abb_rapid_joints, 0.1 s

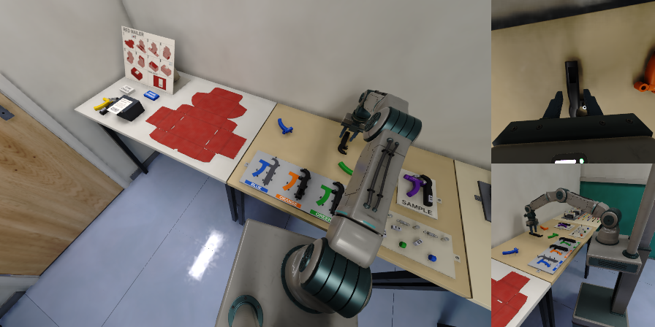R joints 15 69 10 50 -11 62 7, 739 -142 860, -1 -1 -100, -25 -97 1, 40. Torso joints 564. Base. Camera -9 170 1563, 53 16 -84, 29 -96 0
MoveAbsJ [15.5,69.2,9.6,49.5,-10.9,62.2,7.4], vmax, fine, tool0;
g_MoveTo 39.8;
Set_torso [564.2];
Set_base [0.0,0.0,0.0];

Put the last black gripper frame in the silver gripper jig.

MoveAbsJ [15.5,70.2,9.5,49.6,-11.0,61.0,7.5], vmax, fine, tool0;
